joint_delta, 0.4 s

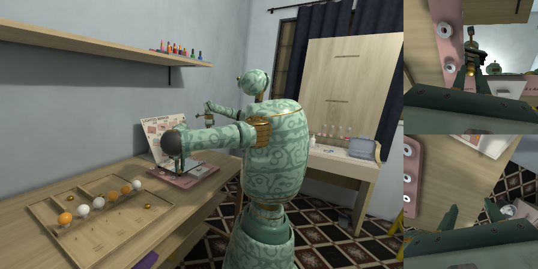R joints 80 62 -58 117 135 -134 82, 457 -305 144, 0 -1 -100, 34 -94 1, 62. L joints 97 38 -95 113 114 -102 77, 464 143 57, 0 0 -100, -49 -87 0, 22. Torso joints 231. Base. Camera 66 972 500, 31 -91 -26, -94 -34 5

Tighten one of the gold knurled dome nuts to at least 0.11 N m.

R497499500499497501499500 L436503575499500432001493 T501 B500500500
